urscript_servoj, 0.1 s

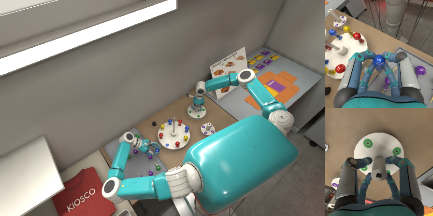R joints 86 37 -105 75 -79 59 -36, 525 -189 72, 0 0 -100, -6 -100 0, 44, tips 0 -29 123, 29 0 123, 0 29 123, -29 0 123. L joints 28 60 -39 98 116 -84 27, 330 251 113, -41 -67 -62, -90 18 39, 24, tips 0 20 123, 19 0 123, 0 -18 123, -18 0 123. Torso joints 503. Base. Camera -134 410 1163, 56 -26 -79, -45 -89 -3
servoj([1.4979, 0.6503, -1.8385, 1.3051, -1.3774, 1.0244, -0.6256]) # right
rq_move(166) # right
set_thumb([0.000, -0.029, 0.123]) # right
set_index([0.029, 0.000, 0.123]) # right
set_middle([0.000, 0.029, 0.123]) # right
set_ring([-0.029, 0.000, 0.123]) # right
servoj([0.4931, 1.0508, -0.6894, 1.7132, 2.0238, -1.4705, 0.4695]) # left
rq_move(207) # left
set_thumb([0.000, 0.020, 0.123]) # left
set_index([0.019, 0.000, 0.123]) # left
set_middle([0.000, -0.018, 0.123]) # left
set_ring([-0.018, 0.000, 0.123]) # left
set_torso([0.503])
set_base([0.000, 0.000, 0.0000])

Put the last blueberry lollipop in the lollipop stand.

rq_move(165) # right
set_thumb([0.000, -0.028, 0.123]) # right
servoj([0.5088, 0.9062, -0.6971, 1.5818, 2.1159, -1.4265, 0.5730]) # left
rq_move(236) # left
set_thumb([0.000, 0.006, 0.116]) # left
set_index([-0.002, 0.000, 0.113]) # left
set_middle([0.000, 0.001, 0.113]) # left
set_ring([0.001, 0.000, 0.113]) # left
